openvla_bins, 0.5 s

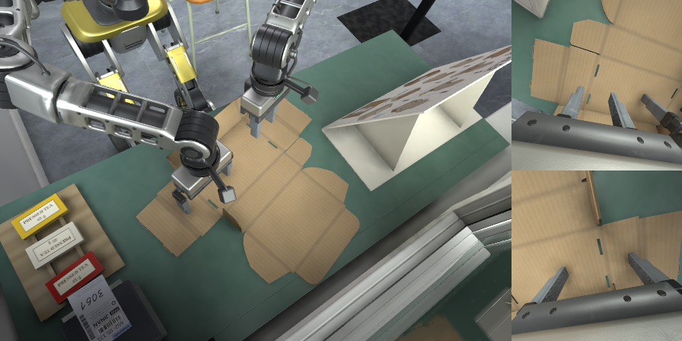R -106 39 688, -6 45 89, -65 66 -38, 110. L 16 -103 719, -6 50 86, -60 68 -43, 45. Base. Camera 663, 11 -42 -90

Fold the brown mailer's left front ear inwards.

128 128 128 128 128 128 255 108 61 138 108 98 70 24 128 128 128
